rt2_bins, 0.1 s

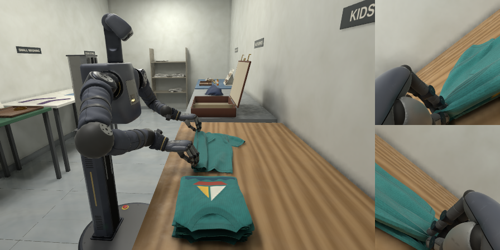R 432 -210 36, 53 0 -85, 85 1 53, 0, tips 16 38 125, 21 52 126, 2 50 126, -12 47 122, -28 49 109. L 427 207 36, 53 0 -85, -85 -1 -53, 0, tips 15 -37 125, 22 -51 126, 5 -53 126, -12 -47 122, -28 -49 109. Base. Camera 486 -1009 443, -10 95 -29, 100 9 -2

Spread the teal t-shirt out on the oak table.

0 125 128 125 128 128 128 255 128 128 128 128 128 128 128 128 128 128 128 128 128 128 128 125 127 125 128 128 128 255 128 128 128 128 128 128 128 128 128 128 128 128 128 128 128 128 128 128
